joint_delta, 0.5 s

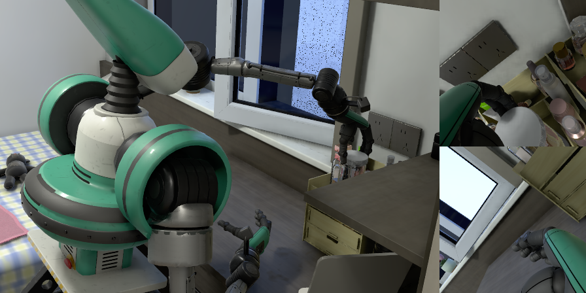R joints -6 20 -32 110 133 -11 -32, 400 56 102, 13 99 6, 99 -13 2, 95, tips 15 -8 124, 21 102 125, 4 102 125, -13 103 121, -28 101 104. L joints 118 -1 -108 60 83 -65 66, 637 -88 282, 1 -2 -100, -100 0 -1, 60, tips 18 -10 124, 24 -86 125, 6 -85 125, -10 -42 56, -22 -42 51. Torso joints 230. Base. Camera -363 -890 781, 55 75 -37, 82 -58 3

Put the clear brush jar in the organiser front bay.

R502503498504500504502501i500500500m500500499r500499500l500501500 L489489533479485468484485t500459490i497519498m500521496r500501500l500500500 T499 B500500500
